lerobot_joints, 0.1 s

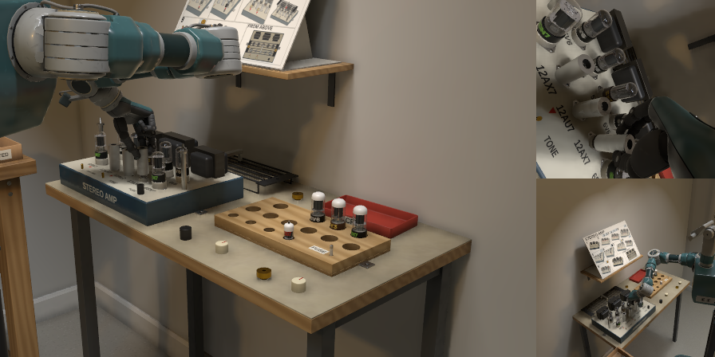R joints 83 16 -102 109 46 -104 89, 478 6 925, -6 -39 -92, 100 -6 -4, 19, tips 15 28 124, 24 62 125, 6 61 125, -10 40 59, -20 37 56. Torso joints 727. Base. Camera -825 -877 1361, 87 38 -31, 40 -92 1
{"j1.pos": 82.8, "j2.pos": 15.6, "j3.pos": -102.3, "j4.pos": 108.7, "j5.pos": 46.0, "j6.pos": -104.1, "j7.pos": 89.1, "grip.pos": 20, "thumb_x.pos": 15.0, "thumb_y.pos": 27.7, "thumb_z.pos": 124.0, "index_x.pos": 24.2, "index_y.pos": 62.1, "index_z.pos": 125.2, "middle_x.pos": 5.8, "middle_y.pos": 61.3, "middle_z.pos": 124.9, "ring_x.pos": -9.7, "ring_y.pos": 40.4, "ring_z.pos": 59.2, "little_x.pos": -19.9, "little_y.pos": 37.1, "little_z.pos": 55.5, "t1.pos": 726.8, "forward.pos": 0.0, "left.pos": 0.0, "turn_left.pos": 0.0}

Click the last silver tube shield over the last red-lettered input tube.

{"j1.pos": 82.0, "j2.pos": 15.5, "j3.pos": -102.8, "j4.pos": 108.4, "j5.pos": 45.1, "j6.pos": -103.7, "j7.pos": 89.4, "grip.pos": 4, "thumb_x.pos": 18.3, "thumb_y.pos": 57.4, "thumb_z.pos": 112.9, "index_x.pos": 21.3, "index_y.pos": 47.8, "index_z.pos": 119.9, "middle_x.pos": 5.3, "middle_y.pos": 46.7, "middle_z.pos": 118.0, "ring_x.pos": -9.9, "ring_y.pos": 40.6, "ring_z.pos": 59.0, "little_x.pos": -19.3, "little_y.pos": 37.8, "little_z.pos": 55.1, "t1.pos": 726.8, "forward.pos": 0.1, "left.pos": 0.0, "turn_left.pos": 0.0}
